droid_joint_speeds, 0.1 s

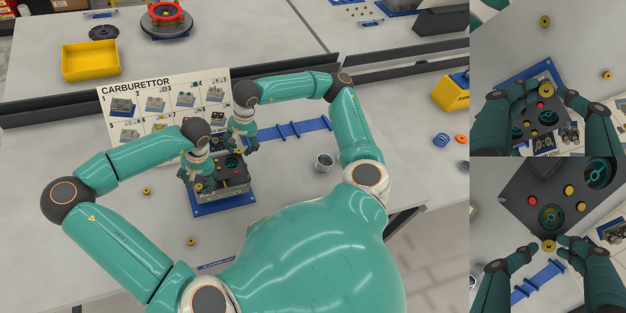R joints 101 62 -57 118 -82 100 -131, 428 -137 138, 1 0 -100, 87 50 1, 28, tips 0 -23 145, 12 22 147, -12 22 147. L joints 119 50 -77 116 -77 87 131, 394 41 132, 0 1 -100, 77 64 1, 28, tips 0 23 146, 12 -22 147, -12 -22 147. Torso joints 414. Base. Camera -35 287 932, 45 -40 -80, -60 -80 6

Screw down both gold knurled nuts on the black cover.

[-0.11, -0.06, 0.11, -0.05, -0.04, 0.09, -2.02, 0.86, 0.000, 0.000, 0.000, 0.000, 0.000, 0.000, 0.000, 0.000, 0.000, 0.08, 0.01, -0.12, 0.02, 0.05, -0.09, 1.99, 0.86, 0.000, 0.000, 0.000, 0.000, 0.000, 0.000, 0.000, 0.009, 0.000, 0.002, 0.000, 0.000, 0.00]
